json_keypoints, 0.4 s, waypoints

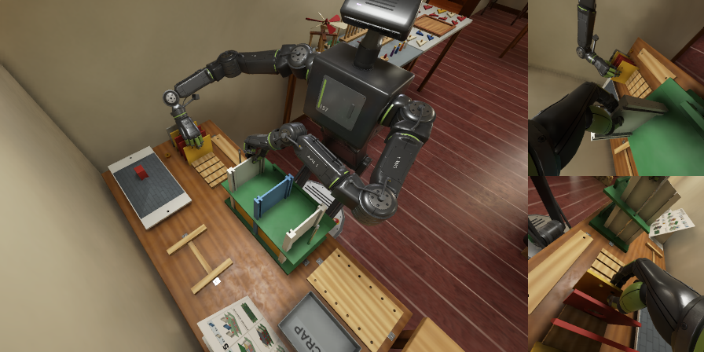R 435 -456 108, -1 2 -100, 7 100 2, 16, tips 15 31 125, 23 62 125, 6 63 125, -10 40 66, -21 39 60. L 388 -123 259, 37 -7 -93, 5 100 -6, 1, tips 15 -37 124, 24 -53 126, 6 -54 125, -10 -43 56, -22 -42 51. Base. Camera 760 285 939, -42 -39 -82, -72 70 4
{"right": {"points": [435.8, -458.5, 228.1, 433.8, -474.7, 107.8, 436.3, -438.3, 108.4], "thumb": [14.9, 31.0, 124.5], "index": [23.4, 62.2, 125.5], "middle": [6.2, 62.8, 125.2], "ring": [-9.8, 40.3, 65.8], "little": [-21.4, 39.1, 59.5]}, "left": {"points": [344.1, -113.9, 370.2, 389.0, -111.9, 258.4, 387.9, -133.3, 259.7], "thumb": [15.0, -37.4, 123.9], "index": [24.0, -53.5, 125.5], "middle": [6.4, -54.3, 125.2], "ring": [-10.4, -42.9, 55.7], "little": [-22.0, -41.8, 51.0]}, "base": [0.0, 0.0, 0.000]}

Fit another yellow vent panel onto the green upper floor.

{"right": {"points": [435.8, -457.9, 228.5, 434.3, -468.6, 108.3, 436.0, -443.0, 108.8], "thumb": [14.9, 37.0, 124.5], "index": [23.4, 57.2, 125.5], "middle": [6.2, 57.8, 125.2], "ring": [-9.8, 40.3, 65.9], "little": [-21.5, 39.3, 58.9]}, "left": {"points": [343.9, -113.9, 370.5, 388.8, -112.6, 258.8, 387.8, -132.5, 259.9], "thumb": [16.7, -49.7, 119.9], "index": [22.3, -47.3, 122.8], "middle": [5.8, -49.3, 122.8], "ring": [-10.6, -43.2, 55.5], "little": [-21.4, -41.3, 51.8]}}
